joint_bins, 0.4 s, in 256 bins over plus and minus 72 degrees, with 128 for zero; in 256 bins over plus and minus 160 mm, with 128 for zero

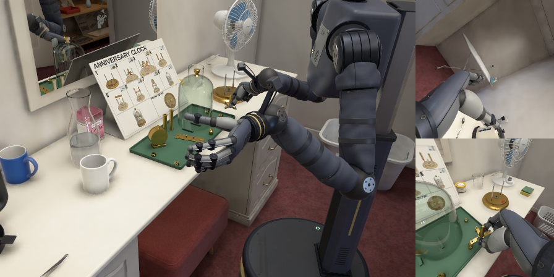R joints -10 13 -37 130 -46 -108 119, 373 -201 94, 53 2 -85, 5 -100 1, 3, tips 18 34 124, 19 58 126, 7 45 63, -10 43 56, -22 42 51. L joints -10 24 33 130 -20 -52 138, 447 562 379, 97 20 12, 19 -98 10, 96, tips 15 12 123, 21 -106 124, 4 -106 125, -13 -107 122, -28 -104 102. Torso joints 728. Camera 373 1229 762, 5 -86 -51, -99 -9 5

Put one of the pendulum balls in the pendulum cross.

121 127 160 136 134 128 120 0 128 128 128 128 128 128 128 128 128 128 128 128 128 128 128 128 128 128 128 128 128 128 255 128 128 128 128 128 128 128 128 128 128 128 128 128 128 128 128
